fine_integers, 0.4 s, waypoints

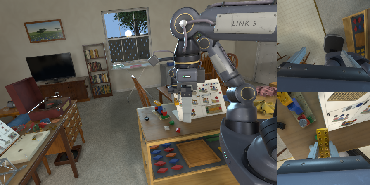R 423 -409 191, 0 -1 -100, -98 -22 1, 30. L 353 272 463, 0 0 -100, 0 -100 0, 110. Base. Camera 358 686 661, 29 -90 -33, -96 -27 -11
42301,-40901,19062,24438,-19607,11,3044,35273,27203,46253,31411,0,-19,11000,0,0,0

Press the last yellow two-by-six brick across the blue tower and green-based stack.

51022,-43592,18818,26978,-16014,-24,0,35293,27188,46245,31406,-1,-31,11000,-3,-3,0
